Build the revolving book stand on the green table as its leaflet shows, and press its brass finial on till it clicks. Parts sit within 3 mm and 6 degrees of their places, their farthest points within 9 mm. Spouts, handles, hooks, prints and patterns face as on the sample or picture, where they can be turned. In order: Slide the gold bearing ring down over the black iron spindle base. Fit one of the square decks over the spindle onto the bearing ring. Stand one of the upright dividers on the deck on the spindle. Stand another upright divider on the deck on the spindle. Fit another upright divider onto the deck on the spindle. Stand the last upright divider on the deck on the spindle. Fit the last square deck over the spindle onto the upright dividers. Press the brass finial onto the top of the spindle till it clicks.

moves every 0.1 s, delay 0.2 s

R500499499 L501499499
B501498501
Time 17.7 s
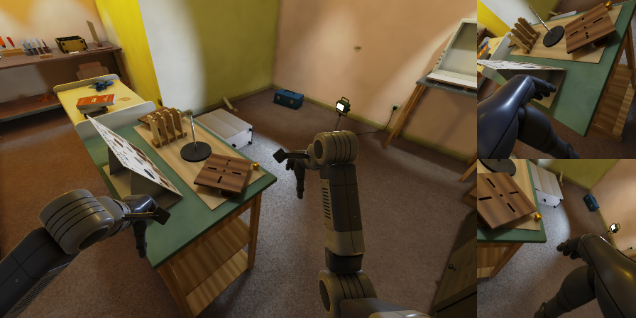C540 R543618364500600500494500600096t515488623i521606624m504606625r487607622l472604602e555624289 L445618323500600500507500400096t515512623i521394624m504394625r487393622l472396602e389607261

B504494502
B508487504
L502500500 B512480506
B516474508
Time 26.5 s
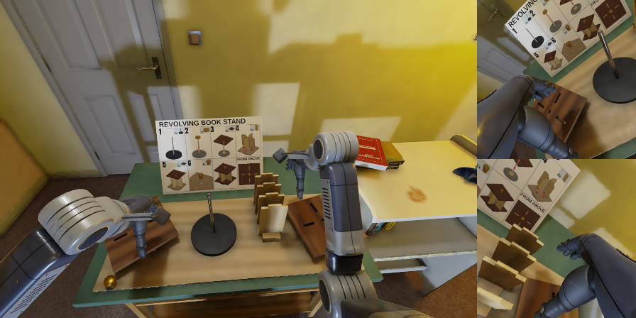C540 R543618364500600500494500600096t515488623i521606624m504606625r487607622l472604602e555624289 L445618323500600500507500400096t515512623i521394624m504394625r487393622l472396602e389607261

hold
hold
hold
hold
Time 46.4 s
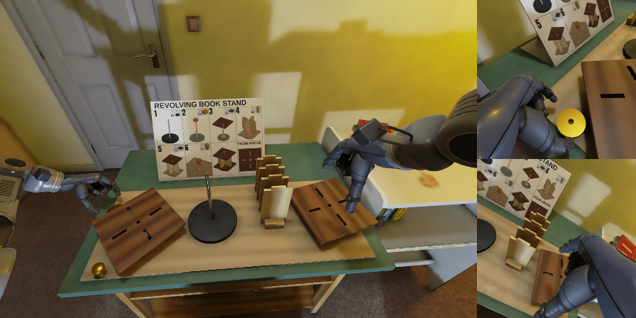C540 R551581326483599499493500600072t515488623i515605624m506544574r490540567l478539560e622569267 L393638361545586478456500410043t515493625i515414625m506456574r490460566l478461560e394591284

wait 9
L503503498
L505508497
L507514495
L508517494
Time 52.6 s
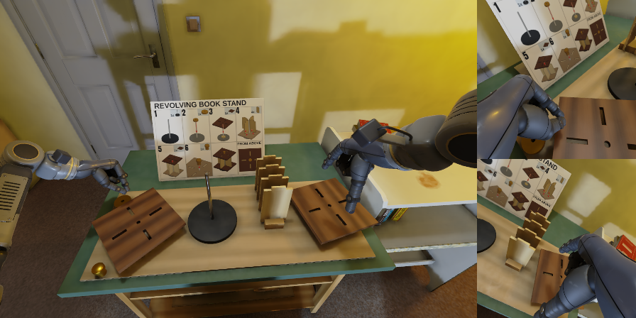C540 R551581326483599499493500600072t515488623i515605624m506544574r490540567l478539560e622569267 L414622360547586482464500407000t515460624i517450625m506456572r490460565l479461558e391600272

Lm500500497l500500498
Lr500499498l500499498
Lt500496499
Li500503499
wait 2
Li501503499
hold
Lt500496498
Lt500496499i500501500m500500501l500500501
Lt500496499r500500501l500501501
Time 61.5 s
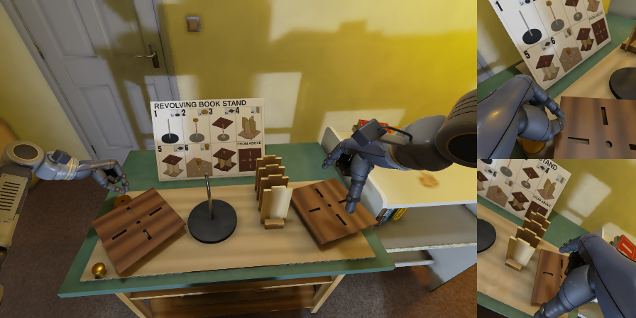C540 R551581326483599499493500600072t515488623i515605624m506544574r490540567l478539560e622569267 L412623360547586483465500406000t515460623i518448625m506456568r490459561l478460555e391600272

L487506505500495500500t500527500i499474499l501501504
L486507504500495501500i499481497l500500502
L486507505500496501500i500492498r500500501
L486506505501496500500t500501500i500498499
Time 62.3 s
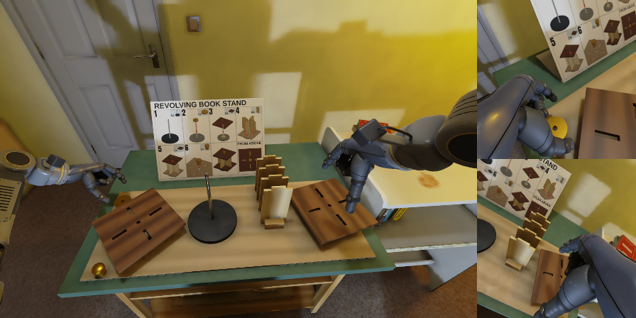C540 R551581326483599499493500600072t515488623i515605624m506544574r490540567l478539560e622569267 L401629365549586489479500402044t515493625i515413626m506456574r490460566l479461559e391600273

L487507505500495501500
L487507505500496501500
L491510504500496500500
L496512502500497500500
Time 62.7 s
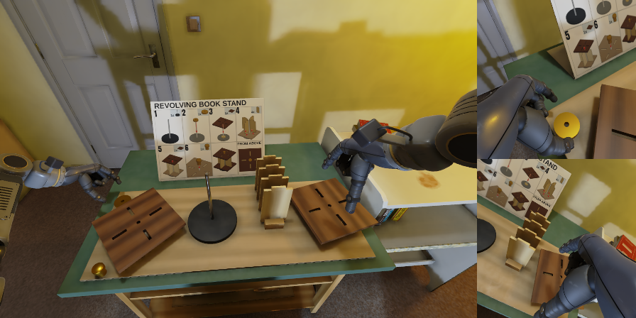C540 R551581326483599499493500600072t515488623i515605624m506544574r490540567l478539560e622569267 L395632368550587493486500401043t515493625i515414626m506456574r490460566l479461559e391599275

L500512500500498500500
L503509499
L503505499
hold
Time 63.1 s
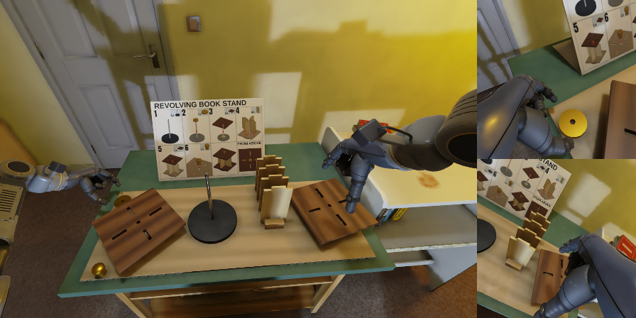C540 R551581326483599499493500600072t515488623i515605624m506544574r490540567l478539560e622569267 L393637369550586494490500401043t515493625i515414626m506456574r490460566l479461559e392599275

hold
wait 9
L503504499
L506509498
L509514498e502506496
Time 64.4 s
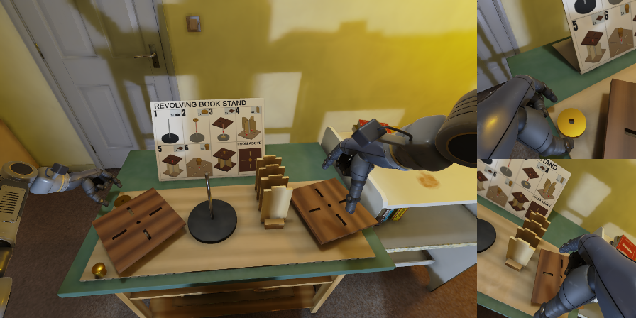C540 R551581326483599499493500600072t515488623i515605624m506544574r490540567l478539560e622569267 L394638369550586494489500401043t515493625i515414626m506456574r490460566l479461559e393600275

L510517498
L509514498
L507510498
L503505499
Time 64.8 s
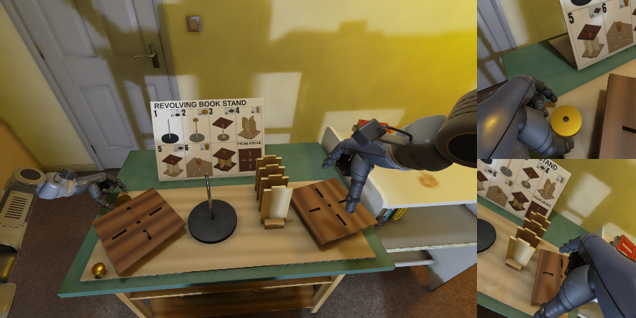C540 R551581326483599499493500600072t515488623i515605624m506544574r490540567l478539560e622569267 L397644369550586494490500401043t515493625i515414626m506456574r490460566l479461559e394603274

hold
hold
Lt500497500i500502500
Lt500496500
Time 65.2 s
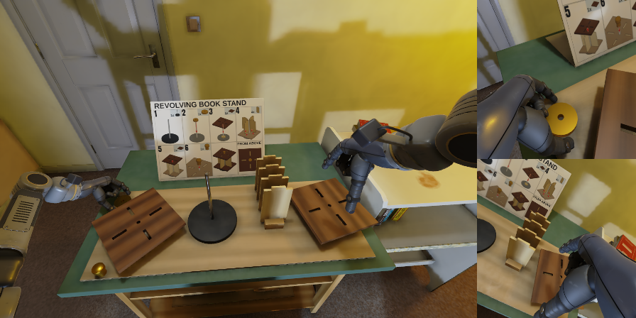C540 R551581326483599499493500600072t515488623i515605624m506544574r490540567l478539560e622569267 L398647369550586494489500401041t515491625i515415626m506456574r490460566l479461559e394605274

hold
Lt500496500i500503500
Lt500496500
hold
Lt500497500i500503500
Lt499497500
Lt499497500i499504500
Lt499496500
Lt500501500i500499500
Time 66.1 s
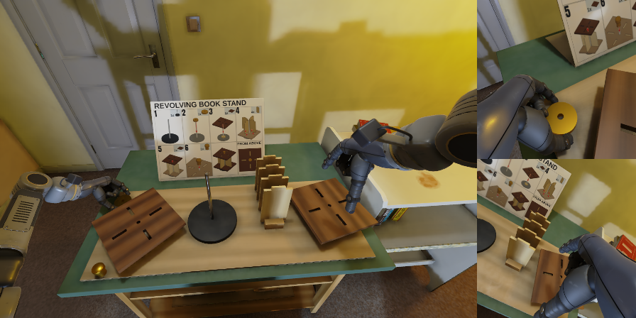C540 R551581326483599499493500600072t515488623i515605624m506544574r490540567l478539560e622569267 L398647369550586494489500401035t515487625i515419626m506456574r490460566l479461559e394605274

Lt500490499i501510499m500500499r500500499l500500499
Lt501480496i502521496m500500497r500500497l500500497
Lt502471493i503529493
Lm500500497r500500497
Lt502470493i503530493m500500497r500500497l501499498
Lm500500497l501499498
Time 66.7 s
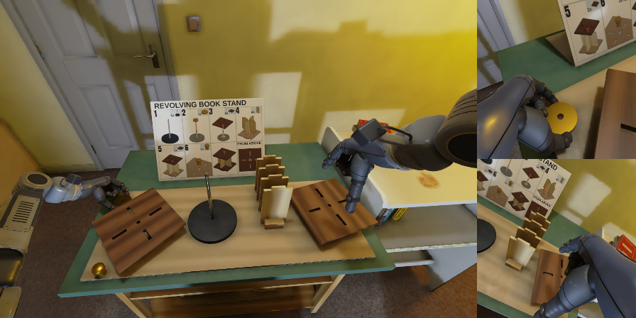C540 R551581326483599499493500600072t515488623i515605624m506544574r490540567l478539560e622569267 L398647369550586494489500401031t516485624i515421625m506456572r490460563l479461557e394605274

Lm500500497r500500497l501499498
Lm500500497r500500497l500500498
hold
Lm500500497r500499497l500500498
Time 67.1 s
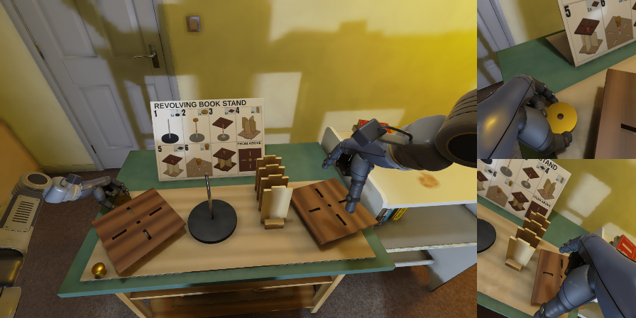C540 R551581326483599499493500600072t515488623i515605624m506544574r490540567l478539560e622569267 L398647369550586494490500401031t516484624i516421625m507456568r491460560l479460554e394605273

hold
L501496499
L501488499m500499498r499499499l500499499
L500477499
L500466499
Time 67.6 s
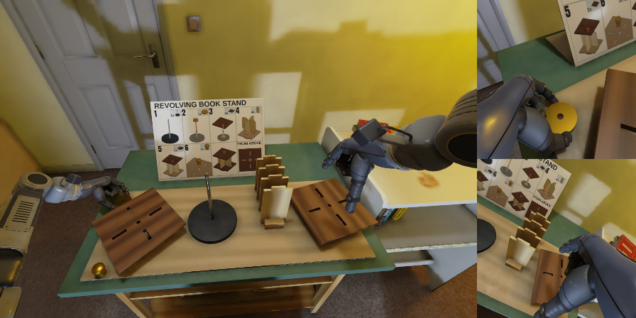C540 R551581326483599499493500600072t515488623i515605624m506544574r490540567l478539560e622569267 L399647369550586494489499401031t515484624i515421626m507456564r491459557l479460552e394605273

L508461497r500498499l500499499
L522462494
L535466491e496503490
L542469489500500500500e497504490
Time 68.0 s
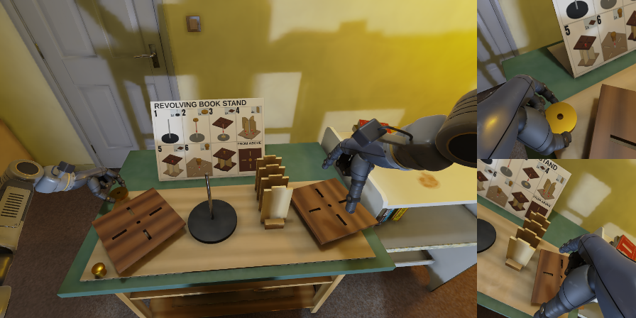C540 R551581326483599499493500600072t515488623i515605624m506544574r490540567l478539560e623569267 L400634368550586495490500401031t515484624i515421626m507455563r490458556l478459551e392602272

L544470488e499503493
L545470487
L544470488
L544470488
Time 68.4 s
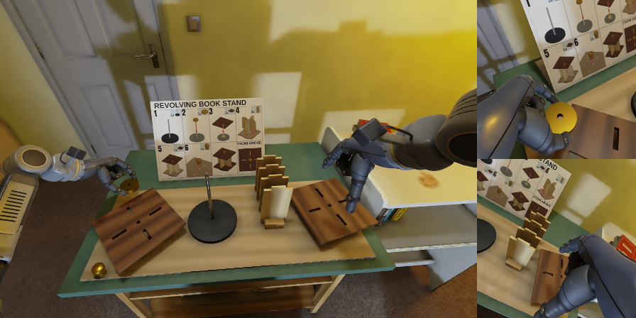C540 R551581326483599499493500600072t515488623i515605624m506544574r490540567l478539560e622569267 L416621364549587495490500401031t515484624i515421626m507455563r490457556l478458551e391604268

L544469488
L544470488e500491511
L545470488e500488514
L545472488e503487517
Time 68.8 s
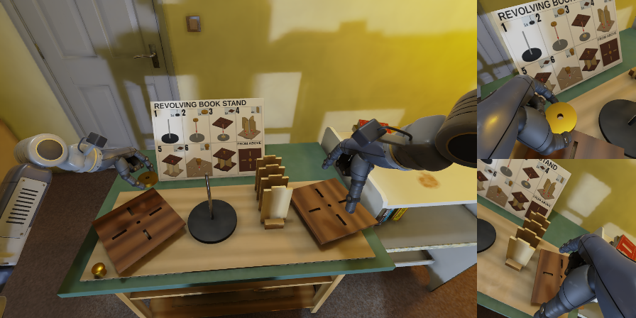C540 R551581326483599499493500600072t515488623i515605624m506544574r490540567l478539560e622569267 L436608359549587495490500401031t515484624i515421626m507455563r490457556l478458551e392604270

L546473488e505487520
L547475489e508486523
L548479490e510486524
L548483491t505470493e513486525
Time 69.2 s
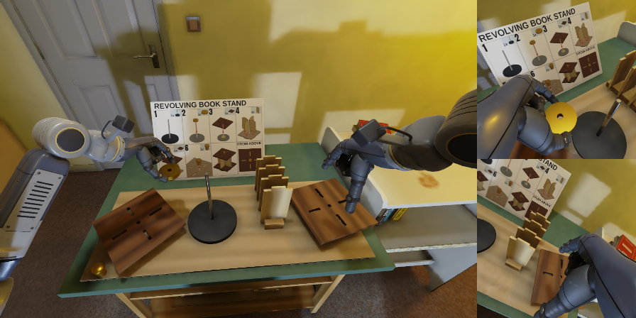C540 R551581326483599499493500600072t515488623i515605624m506544574r490540567l478539560e622569267 L455596354549587495490500401031t515484624i515421626m507455563r490457556l478458551e392598277

L540492492e513491520
L525503495
L511507497
L502505498
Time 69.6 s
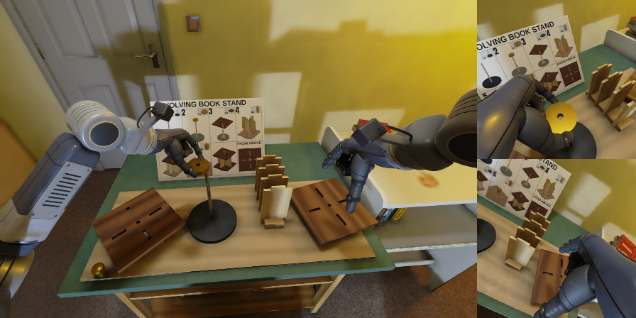C540 R551581326483599499493500600072t515488623i515605624m506544574r490540567l478539560e622569267 L475589351549587495490500401031t516484624i515421626m507455563r490457556l478458551e397592287

hold
hold
hold
hold
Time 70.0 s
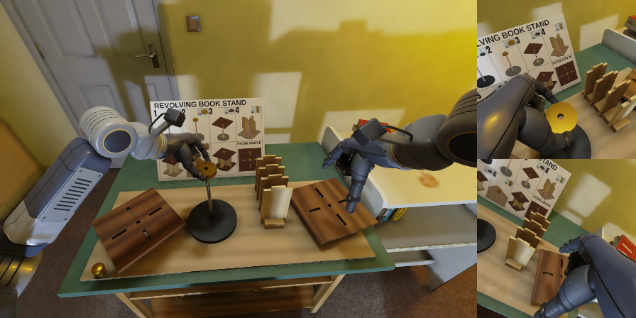C540 R551581326483599499493500600072t515488623i515605624m506544574r490540567l478539560e622569267 L478592350550587495490500401031t516484624i515421626m507455563r490457556l478458551e399594287

Lt502470493
hold
hold
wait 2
L500500499
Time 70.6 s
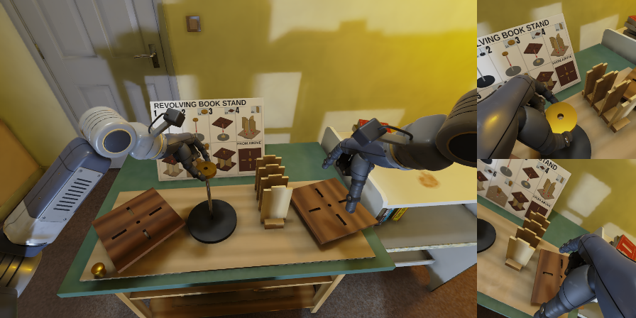C540 R551581326483599499493500600072t515488623i515605624m506544574r490540567l478539560e622569267 L478592350550587495490500401031t516484624i515421626m507455563r490457556l478458551e399594287

L499502499
L499505498
L499509498
L499517499
L499526499
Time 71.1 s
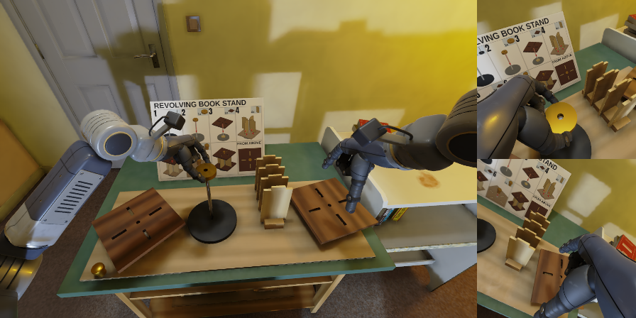C540 R551581326483599499493500600072t515488623i515605624m506544574r490540567l478539560e622569267 L478594350550587495490500401031t516484624i515421626m507455563r490457556l478458551e399595287

L499534499e502521484
L500540499e503523482
L500543499e504525480
L499543499e506525479
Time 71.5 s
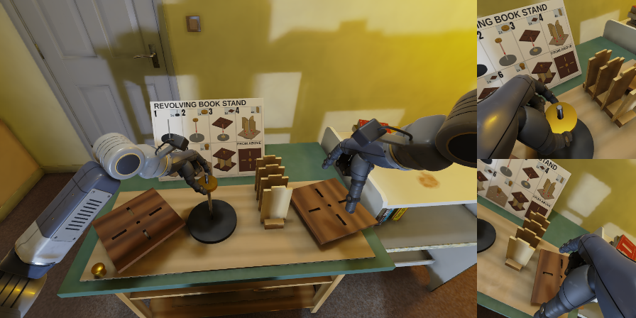C540 R551581326483599499493500600072t515488623i515605624m506544574r490540567l478539560e622569267 L478607350550587494490500401031t516485624i515422626m507455563r490457556l478458551e399602282

L499543499e507523479
L500543499e507521480
L499542499e508519481
L499539499e508517483
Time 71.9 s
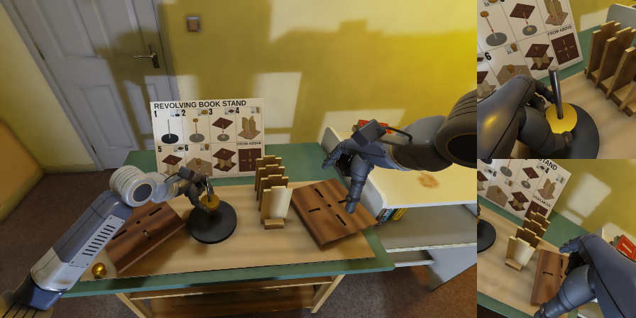C540 R551581326483599499493500600072t515488623i515605624m506544574r490540567l478539560e622569267 L478627350550587495490500401031t516484624i515421626m507455563r490457556l478458551e402613273

L499530499e506512487
L500520499t502477495i502523495e504507492
L500510499t500492499i500508499
Lt500501500i500499500
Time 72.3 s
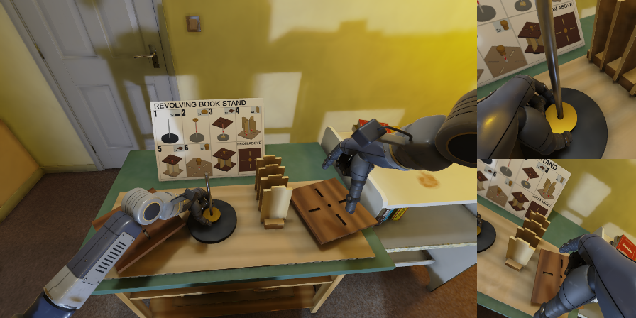C540 R551581326483599499493500600072t515488623i515605624m506544574r490540567l478539560e622569267 L478642350550587495490500401031t516484624i515421626m507455563r490457556l478458551e405620266

Lt500502500i500498500
Lt500503500i500497500
Lt500504500i500496500
Lt500508500i500492500m500501505r500502504l500502504
Lt499507500i500491500m500502507l500501503
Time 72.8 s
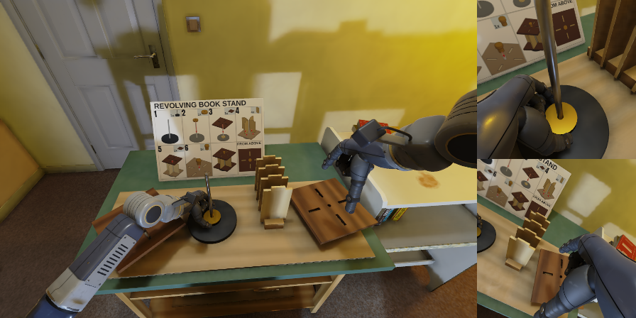C540 R551581326483599499493500600072t515488623i515605624m506544574r490540567l478539560e622569268 L478644350550587495490500401035t516487624i515419625m507455563r490457556l478458551e406621265

Li500492500m500502508r500502507l501502506
Lt499501500m500500506r500500504l500501503
Lt499497500i500501500m500499505r500501506l501501505
Lt500491500i500509500m500499501r500501503l500500502
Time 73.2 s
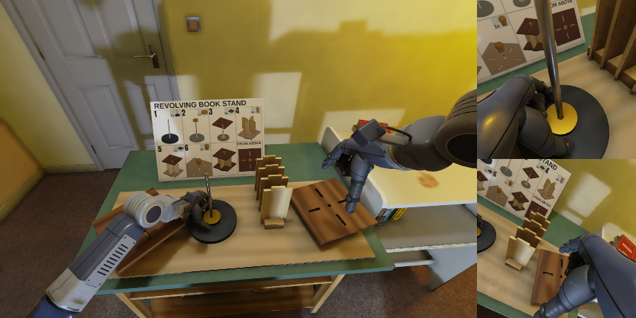C540 R551581326483599499493500600072t515488623i515605624m506544574r490540567l478539560e622569267 L478644350550587495490500401045t516494624i515411626m507457569r490459560l478460554e406621265

Lt501483499i501518500m500500498r500500499l501500499
Lt501477498i501522499r500500497
Lt500485498i501515498m500500497
Lt500488499i500510499m500500497r500500497l501499498
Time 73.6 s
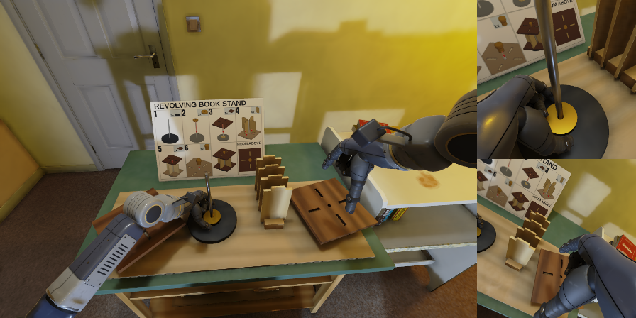C540 R551581326483599499493500600072t515488623i515605624m506544574r490540567l478539560e622569268 L478644350550587495490500401035t516487624i515417626m507456572r490460565l479460558e406621265

Lt500492499i500507499m500500497l501499498
Lt500494499i500504499m500500497r500500497l500500498
Lt500496500i500503500m500500497r500499498l500500498
Lt500497500i500502500m500499499l500500499
Lr499499500l500500501
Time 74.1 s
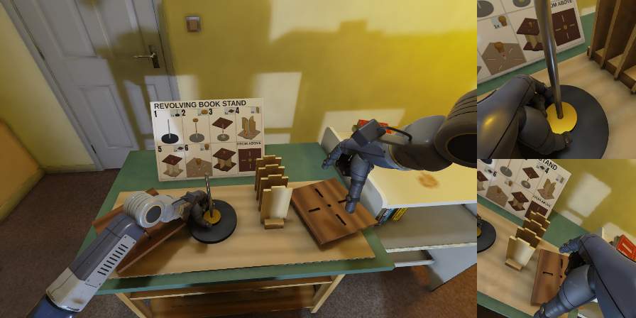C540 R551581326483599499493500600072t515488623i515605624m506544574r490540567l478539560e622569268 L478644350550587494490500401032t516485624i515420625m507457567r490460560l479460554e406621265

Lt500498500i500501500m500500502r499500502
Lm500500503r500500503l500500502
Lt499498500i500500499m500501503l500500502
Lt499499500m500500503r500500502l500501502
Lr500501502l501501502
Li500499501m500500502r500501502l501501502
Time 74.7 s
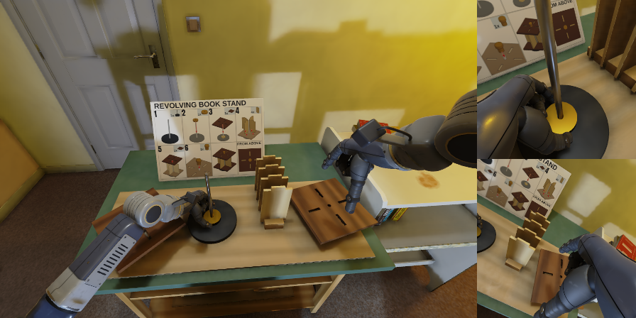C540 R551581326483599499493500600072t515488623i515605624m506544574r490540567l478539560e622569268 L478644350550587495490500401033t516486625i515419625m507456569r490459562l478460556e406621265

Lm500500502r500500502
Ll500500501
Lt499499500r500500501
Lm500500501l500500501
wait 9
R492502502500499500500t500502501i500494502 L495493499
R482504506500497499500t500505502i500493502 L490484499
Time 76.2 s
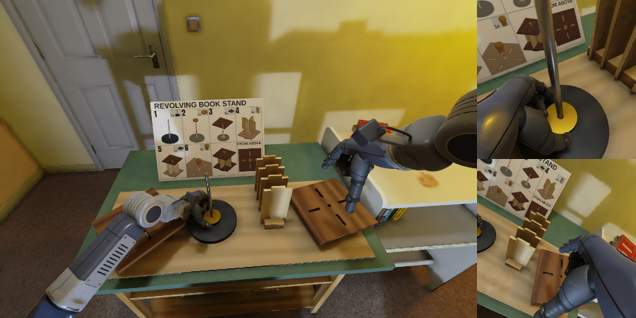C540 R551581326483599499493500600072t515488623i515605624m506544574r490540567l478539560e622569268 L478644350550587495490500401034t516486625i515418626m507456573r490460565l479461559e406621265

R468508512501494498500 L480476496500497501500t500504500i500497500
R457511516501492498500t500505501 L470472490499493502500t500507500m500500501r500500501l500500501
R451511517501491498500i500497501r500500499e476490544 L462477482499488504500t500515500i500489500e486497482
R448509517502491498500t500507502i500492501m500500498r500501498l500501498e471489544 L458485476498484506500t500517500i500486500e488501475
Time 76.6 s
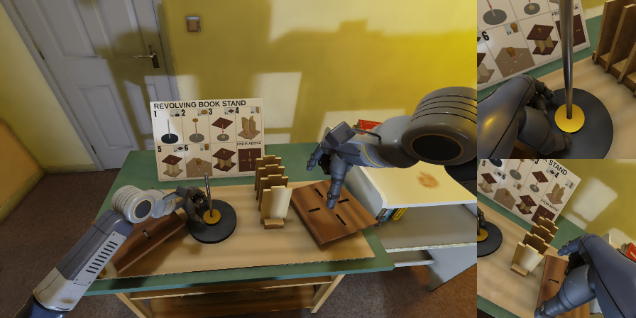C540 R541584330485599498486500599064t515493624i515599626m506544574r490540567l478539560e619567275 L471636349549587496493499400036t515487625i515416626m507456573r490460565l479461559e403619264

R447507516502490498500t500501500i500499500m501500500r500501500l501500500e467491543 L455488474498483506500e491502474
R447507515502489498500t500505501i500497500m500500499r500500499l501500499e463492540 L455487475497483506500e492501475
R447507514502489498500t500509501i500494501m500500497r500500497l501500497e461494536 L454488476497482506500e493499478
R447507513502489498500t500512501i500489501l501500497e459496533 L453488477497482507500e493497480
